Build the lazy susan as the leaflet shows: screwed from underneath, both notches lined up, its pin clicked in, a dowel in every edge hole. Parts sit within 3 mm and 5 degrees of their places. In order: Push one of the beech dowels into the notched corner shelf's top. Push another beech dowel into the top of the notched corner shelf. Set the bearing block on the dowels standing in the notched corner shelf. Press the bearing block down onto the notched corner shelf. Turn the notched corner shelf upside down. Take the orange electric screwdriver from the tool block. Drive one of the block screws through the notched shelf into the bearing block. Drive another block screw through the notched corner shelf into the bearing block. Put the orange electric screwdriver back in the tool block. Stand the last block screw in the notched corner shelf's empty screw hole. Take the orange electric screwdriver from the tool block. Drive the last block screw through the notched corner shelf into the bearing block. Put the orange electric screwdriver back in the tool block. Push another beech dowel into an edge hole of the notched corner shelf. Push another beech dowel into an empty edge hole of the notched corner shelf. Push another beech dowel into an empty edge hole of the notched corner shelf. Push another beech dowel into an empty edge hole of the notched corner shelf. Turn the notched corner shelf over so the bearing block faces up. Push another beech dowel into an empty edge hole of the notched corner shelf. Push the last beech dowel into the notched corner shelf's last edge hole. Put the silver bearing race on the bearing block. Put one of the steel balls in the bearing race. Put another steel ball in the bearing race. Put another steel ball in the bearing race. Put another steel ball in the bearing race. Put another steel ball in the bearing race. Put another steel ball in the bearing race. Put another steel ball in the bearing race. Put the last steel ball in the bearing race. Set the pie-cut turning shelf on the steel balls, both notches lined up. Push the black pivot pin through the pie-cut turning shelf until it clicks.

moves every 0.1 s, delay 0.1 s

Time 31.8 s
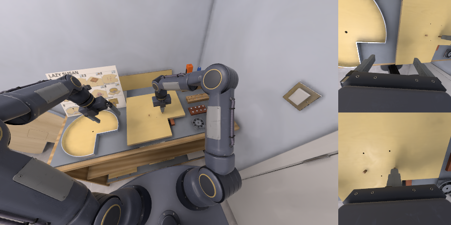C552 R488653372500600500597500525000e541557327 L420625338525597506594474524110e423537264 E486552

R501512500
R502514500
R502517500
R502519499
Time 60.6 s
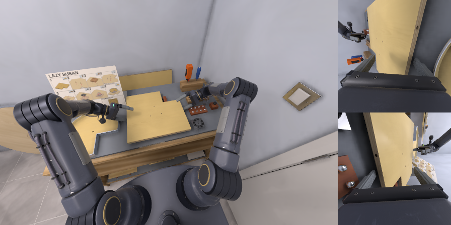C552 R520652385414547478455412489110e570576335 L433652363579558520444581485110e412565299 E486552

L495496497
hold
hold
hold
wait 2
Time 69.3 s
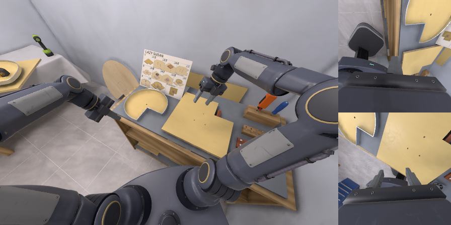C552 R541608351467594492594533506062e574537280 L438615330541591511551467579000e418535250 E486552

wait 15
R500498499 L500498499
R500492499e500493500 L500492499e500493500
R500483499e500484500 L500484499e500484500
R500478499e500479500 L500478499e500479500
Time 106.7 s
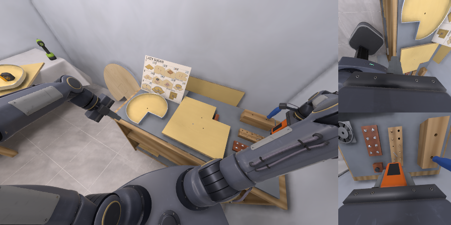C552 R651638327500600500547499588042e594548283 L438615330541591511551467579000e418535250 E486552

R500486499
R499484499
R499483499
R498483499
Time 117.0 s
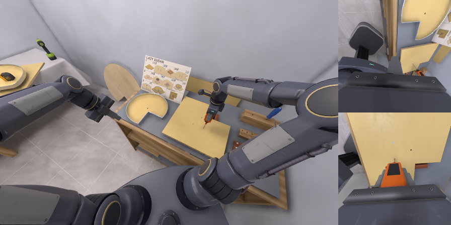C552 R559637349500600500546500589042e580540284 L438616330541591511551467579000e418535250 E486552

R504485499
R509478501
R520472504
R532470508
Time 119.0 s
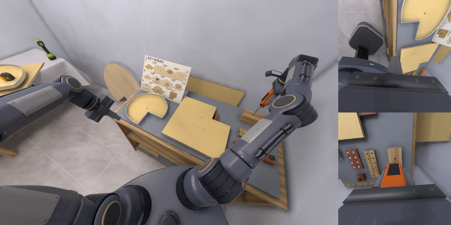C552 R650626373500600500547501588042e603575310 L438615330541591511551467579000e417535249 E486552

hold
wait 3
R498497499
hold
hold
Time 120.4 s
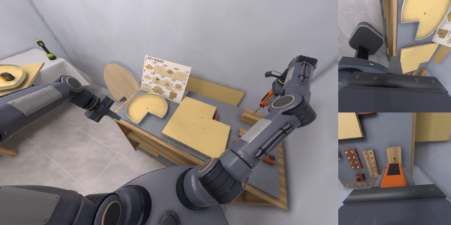C552 R650628373500600500547500588042e603576311 L438615330541591511551467579000e417535249 E486552

R499512498
R499515499500500500500
R499520499
R499522499
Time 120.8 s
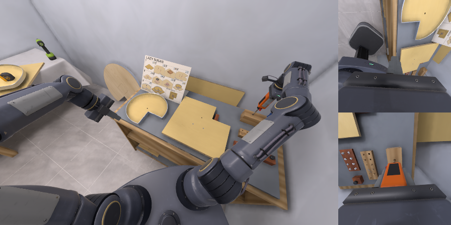C552 R650635373500600500547500588042e604575309 L438615330541591511551467579000e417535250 E486552

R499521498
R499516498
R499510498
R499503498
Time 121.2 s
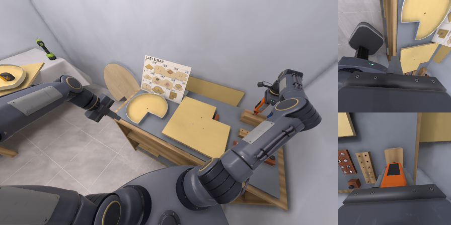C552 R650644373500600500547500588042e606577308 L438615330541591511551467579000e417535249 E486552

R499500499
hold
hold
R499499498500500500520
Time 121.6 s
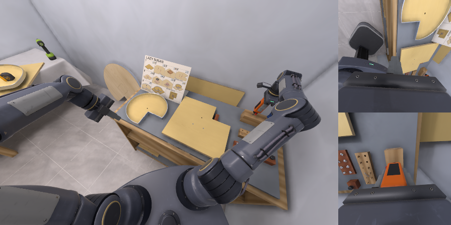C552 R650645373500600500547500588042e606577308 L438615330541591511551467579000e417535249 E486552

hold
hold
hold
hold
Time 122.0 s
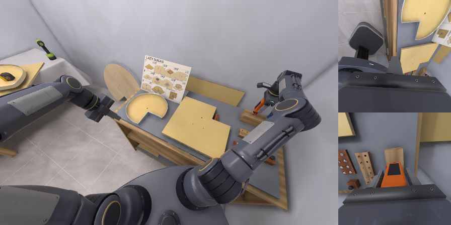C552 R650645373500600500547500588062e606577308 L438615330541591511551467579000e417535250 E486552

hold
R499491499
R499479499
R499464499
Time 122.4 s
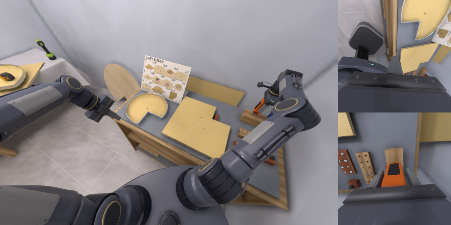C552 R650643373500600500547500588062e606577308 L438615330541591511551467579000e417535250 E486552

R499454499
R497454492500497502500
R493464479499492506500
R488477462500486512500
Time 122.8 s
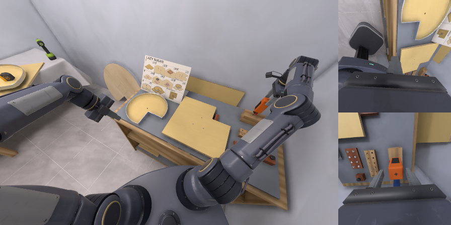C552 R650625370498600500544501590062e603574309 L438615330541591511551467579000e418535249 E486552

R483491447500480517500e511480458
R482504439501477520500
R484515439503476521500
R491528448504479519460
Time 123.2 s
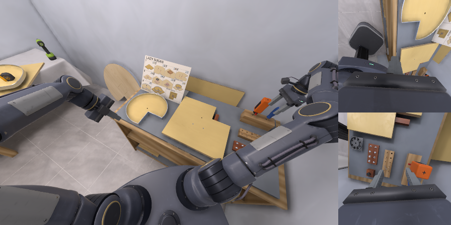C552 R643623349474596496515508599062e607566294 L438615330541591511552467579000e417535250 E486552

R501542462504484515460
R507552473503488512460
R509556478503490510500
R508553483503493507465
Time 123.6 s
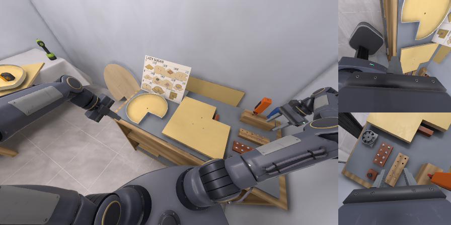C552 R644642334455589493490503599042e614572285 L438615330541591511551467579000e417535250 E486552

R504548490502496504500
R501541495
R499531498
R499520499
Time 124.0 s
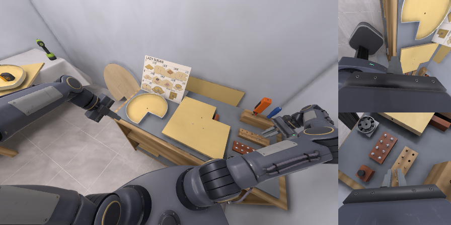C552 R646662331450586493485500599014e620584285 L438615330541591511551467579000e417535250 E486552

hold
R500500499
hold
hold
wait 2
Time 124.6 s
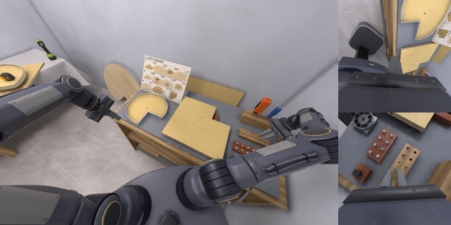C552 R646666331451587493485500599014e621587286 L438615330541591511551467579000e417535250 E486552

R499499499
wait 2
R500506499500499500500
R500513499
R500515499
R500512499
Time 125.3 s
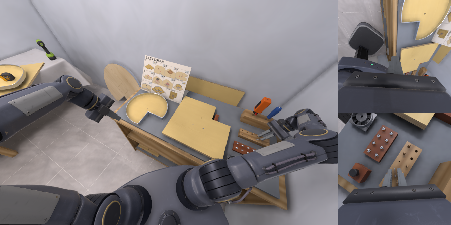C552 R646669331450586492484500599014e621589286 L438615330541591511551467579000e417535250 E486552

R499509499
R499505499
hold
R500500499
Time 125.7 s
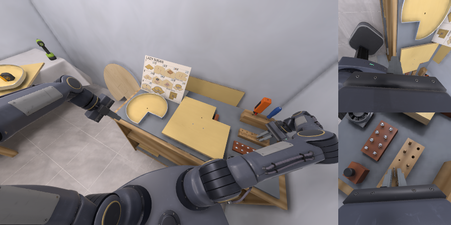C552 R646673331450587492484500599014e622591287 L438615330541591511551467579000e417535250 E486552

hold
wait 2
R499500499500500499486
hold
hold
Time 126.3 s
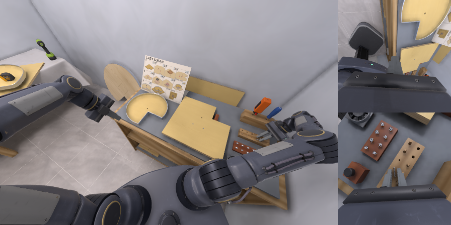C552 R646673331451587492484500599014e622591287 L438615330541591511551467579000e417535250 E486552

hold
hold
hold
R499497498
R499491498
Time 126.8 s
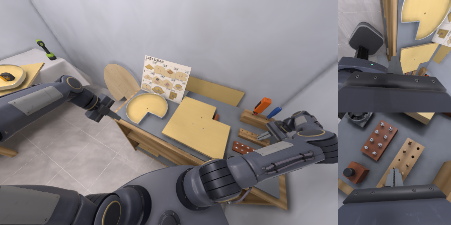C552 R646673331451587492484500599002e622591287 L438615330541591511551467579000e417535250 E486552

R499486499
R499486499
R500490499
R500494499
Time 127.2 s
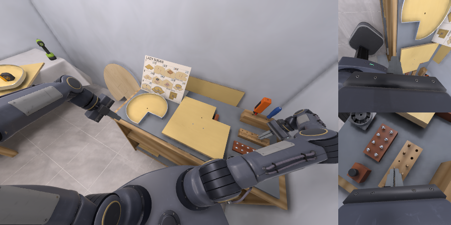C552 R646669331451587492484500599002e621588286 L438615330541591511551467579000e417535250 E486552

hold
hold
hold
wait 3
R494492501497507501500
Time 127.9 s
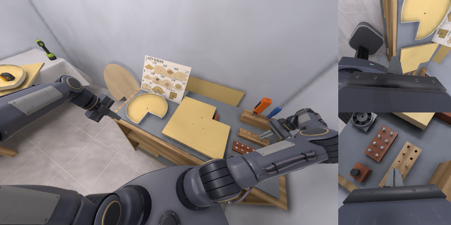C552 R646668331451587492484500599002e621588286 L438615330541591511551467579000e417535250 E486552

R489484504494516501500
R483477506490525501500e494481494
R479474508487532502500
R476479510485534503500
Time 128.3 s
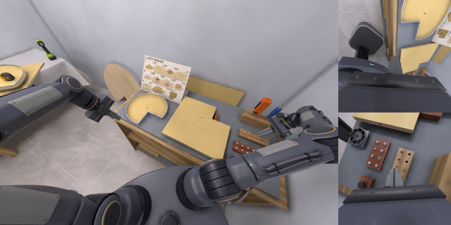C552 R641660333448585496512512599002e619583285 L438615330541591511551467579000e417535250 E486552

R473486511484535504500
R471492512484535504500
R470496512483535505500
R470498512482535506500
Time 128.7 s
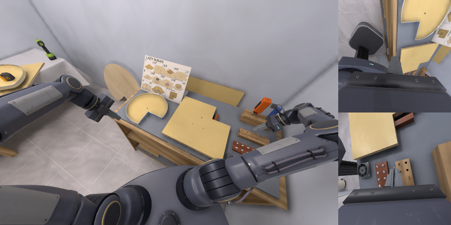C552 R629655338444583505558535574002e615573284 L438615330541591511551467579000e417535250 E486552

R471498512483535507500
R471498512483534508500
R471498512482533509500
R470498513481533510500
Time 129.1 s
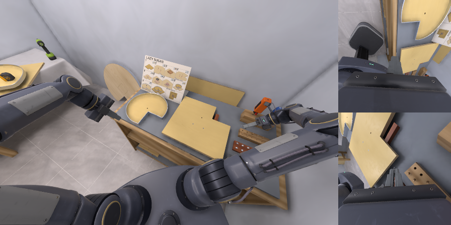C552 R617655344440579513579556525002e611567285 L438615330541591511551467579000e417535250 E486552

R471498512481533510500
R470498512481532511500
R470498512481532512500
R471497512481531513500e494493502
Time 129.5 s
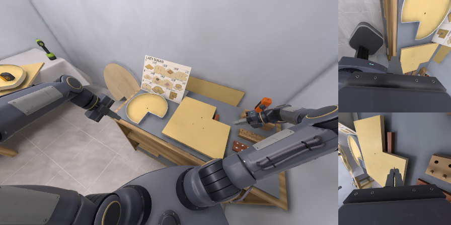C552 R604655350436574522568567470002e606562288 L438615330541591511551467579000e418535250 E486552

R471497512481531514500
R471498512480531515500
R471498512479529515500
R471498512479529516500
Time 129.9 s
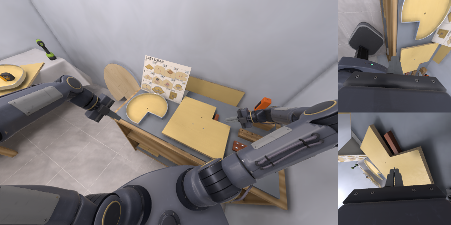C552 R592655356433568531530562427002e603560289 L438615330541591511551467579000e418535250 E486552

R471498512479529517500
R470500512479528518500
R471503512479527518500
R474511511480525518500
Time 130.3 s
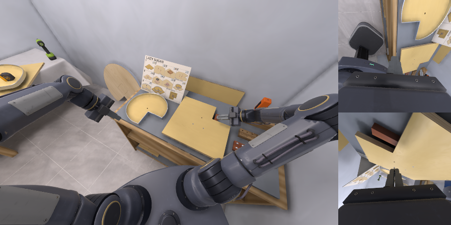C552 R579655361431562538481536409002e601558292 L438615330541591511551467579000e418535250 E486552

R475518510480523518500
R481519507485518514500
R487514504490512509500
R493507501495506505500
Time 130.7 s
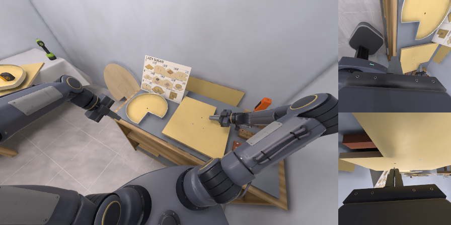C552 R570662365430557544449504414002e602562297 L438615330541591511551467579000e418535250 E486552

R497502500
R500499499500500500500
hold
R500499499
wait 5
R500499499
hold
hold
hold
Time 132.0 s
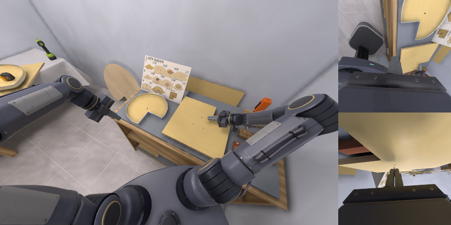C552 R569664366430556545446500416002e603564299 L438615330541591511551467579000e418535250 E486552

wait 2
R494500503
R488502507
R485502508500501500500
R486502507
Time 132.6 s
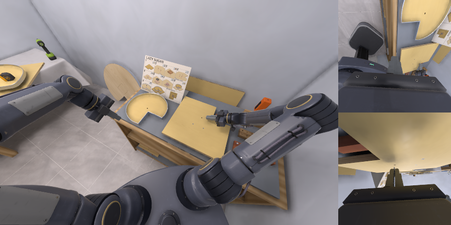C552 R566664368430556545446500416002e603565300 L438615330541591511551467579000e418535250 E486552

R487503507
R489503506
R493503503
R498504500
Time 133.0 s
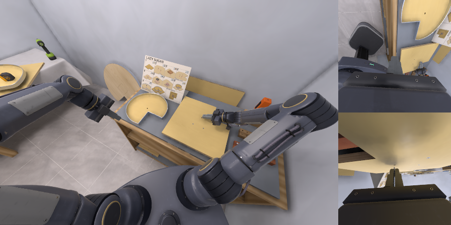C552 R561666371430556545446500416002e602566303 L438615330541591511551467579000e418535250 E486552

R500504499
R500503499
R500503499
R500503499
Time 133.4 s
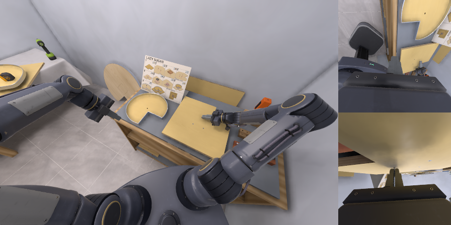C552 R561668371430556545445500416002e603568304 L438615330541591511551467579000e418535250 E486552

hold
R500500499
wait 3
R500500499500500500511
hold
hold
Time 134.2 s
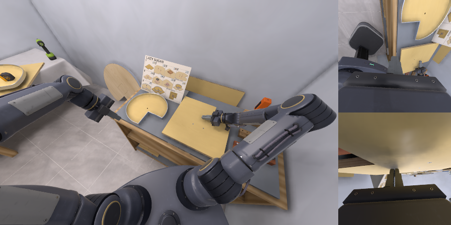C552 R561668371430556545446500416002e603569304 L438615330541591511551467579000e418535250 E486552

hold
hold
hold
hold
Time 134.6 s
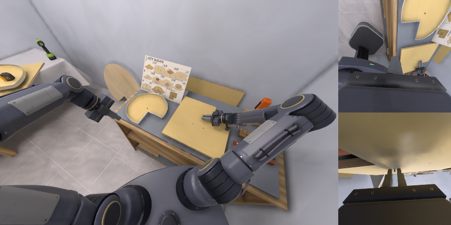C552 R561669371430556545445500416013e603569304 L438615330541591511551467579000e418535250 E486552

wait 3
R499488499
R500477498501499498540
R506474495505494492540
R513475491509487485540
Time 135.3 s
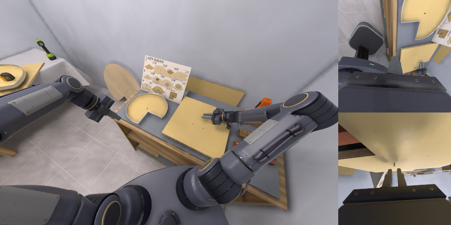C552 R561663371431557545447502415013e601565302 L438615330541591511551467579000e418535250 E486552

R519476487513481478540
R524476485515476474532
R525478484514473474500
R525478485513471474500
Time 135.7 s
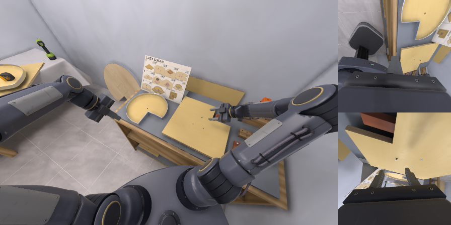C552 R570653366440570538480533408062e594553295 L438615330541591511551467579000e418535250 E486552

R525478484511470475500
R526476484510468476500
R525474485509467478500
R525470487509466479500
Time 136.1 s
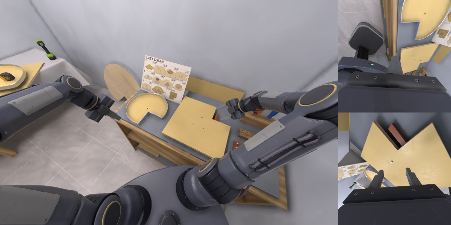C552 R582643359454585526536545419062e586545288 L438615330541591511551467579000e418535250 E486552

R525459491508466481500
R525450497508466483500
R531454504508464484500
R538465509507463485500
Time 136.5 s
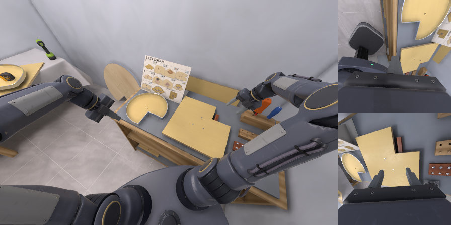C552 R593625357468593518582536456062e581540282 L438615330541591511551467579000e418535250 E486552

R545482512506462486500e520515515
R550494513505462487500
R554500513504462488500
R552501514503461488500
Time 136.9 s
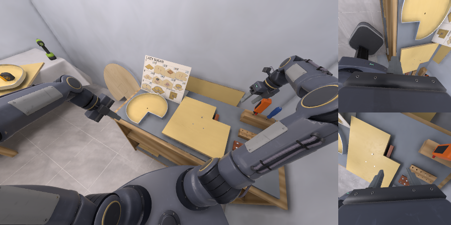C552 R613618362480597510598519511062e587545287 L438615330541591511551467579000e418535250 E486552

R552501514502461488500
R552501514501460488500
R549502513500462490500
R546503512499464491500
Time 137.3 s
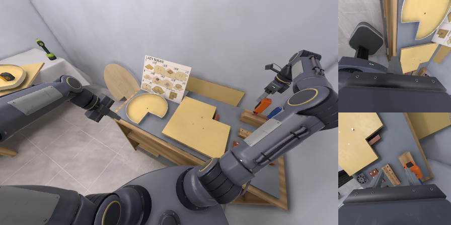C552 R636618369492600504576504564062e597558299 L438615330541591511551467579000e418535250 E486552

R536505510498472493500
R525507507498480495500
R512505504499489497500
R503501501
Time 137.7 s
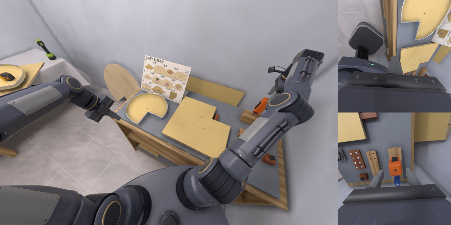C552 R650621372500600500548501588062e601574312 L438615330541591511551467579000e417535249 E486552

hold
hold
hold
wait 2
R499510498
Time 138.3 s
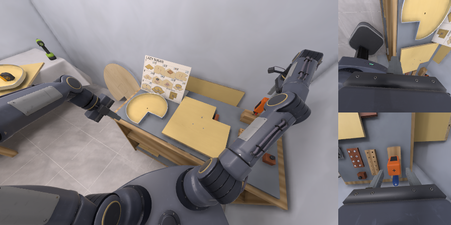C552 R651621373500600500547500588062e601576314 L438615330541591511551467579000e417535250 E486552

R500520497
R500525497501500500500
R500525498
R500523499
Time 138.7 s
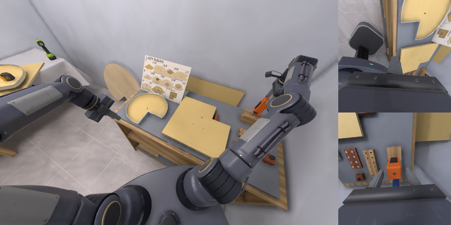C552 R651628372500600500547500588062e603574311 L438615330541591511551467579000e417535250 E486552

R500520499
R499519499
R499518499
R499517499
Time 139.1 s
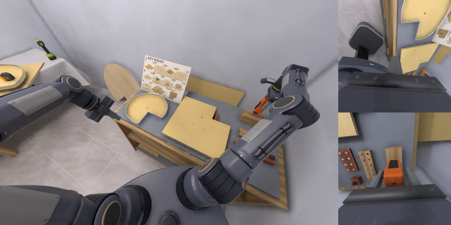C552 R651638373500600500547500588062e604575309 L438615330541591511551467579000e417535250 E486552

R499515498
R499509498
hold
hold
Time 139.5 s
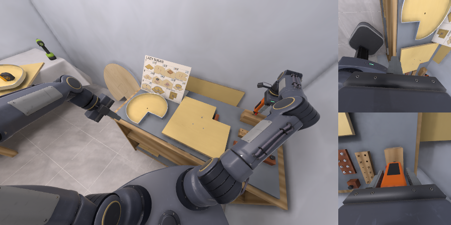C552 R651645372500600500547500588062e605576309 L438615330541591511551467579000e417535250 E486552

hold
hold
R499499499500500500460
R499499499500500500460
R499499499500500500460
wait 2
R500498499500500500460
R500498499500500500490
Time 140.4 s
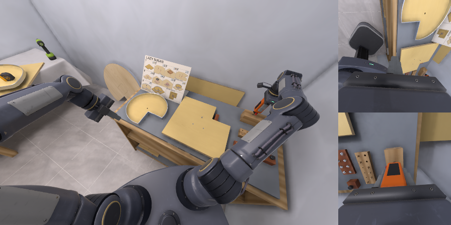C552 R651645373500600500547500588042e605577309 L438615330541591511551467579000e417535250 E486552

R500498499500500500490
R499493498501500500490
R499483498
R499474499
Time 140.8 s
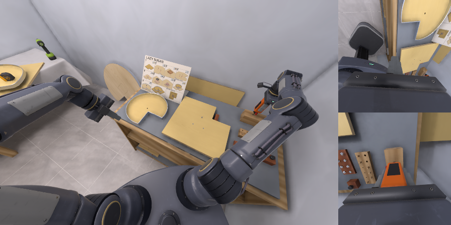C552 R651644372500600500547500588042e605577309 L438615330541591511551467579000e417535249 E486552

R499470499
R499472499
R499472499
R493474498
